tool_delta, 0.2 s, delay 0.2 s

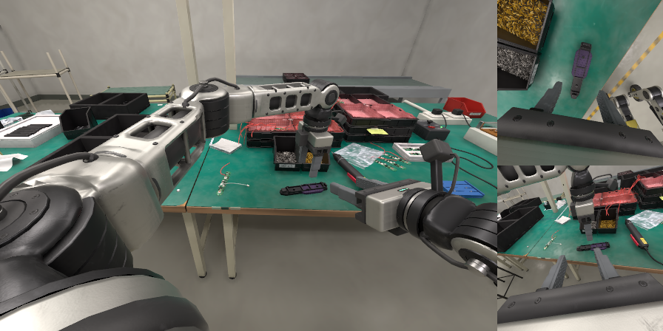R 199 259 315, -28 37 88, 95 0 30, 52. L 175 340 507, 0 100 0, 19 0 -98, 66. Camera 1191, 0 56 83, 100 0 0

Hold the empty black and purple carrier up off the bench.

R499500501500500500500 L515499524
